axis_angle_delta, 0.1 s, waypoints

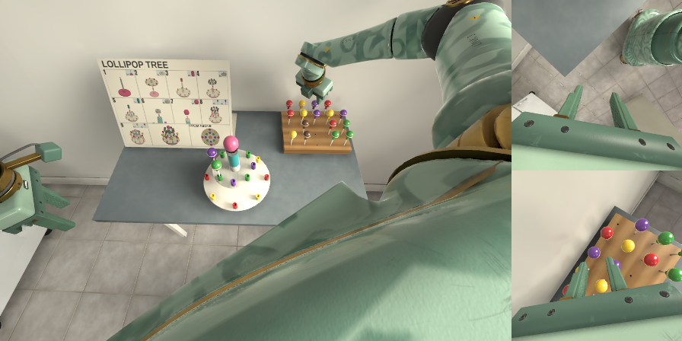R 486 -547 136, 11 -44 -89, -98 -20 -2, 32. L 432 219 233, 0 0 -100, -100 -2 0, 48. Base. Head -33 60. Camera 103 -38 637, 42 -28 -86, -55 -83 0

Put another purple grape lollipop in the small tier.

right position: 0.3 -0.8 -1.1; rotation: 0.34 -0.68 -0.65 0.8
left position: 0.0 0.0 0.0; rotation: -0.98 -0.19 -0.08 0.9
base: 0.0 0.0 0.0
head: 0.2 0.0
